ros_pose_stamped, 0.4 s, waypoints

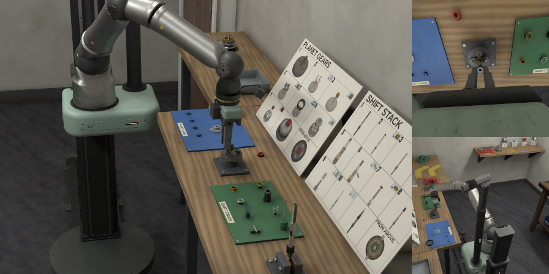R 553 334 78, 0 0 -100, 100 1 0, 14. Base. Camera 2030 -78 865, -87 21 -45, 22 98 3
pose: {position: {x: 0.5531, y: 0.3339, z: 0.0782}, orientation: {x: -0.702, y: -0.712, z: -0.001, w: 0.001}}
gripper: {position: 0.0142}
base: {forward: 0.0000, left: 0.0000, turn_left: 0.000}

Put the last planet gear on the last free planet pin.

pose: {position: {x: 0.5531, y: 0.3335, z: 0.0745}, orientation: {x: -0.703, y: -0.711, z: 0.001, w: 0.001}}
gripper: {position: 0.0001}
base: {forward: 0.0002, left: -0.0002, turn_left: 0.000}
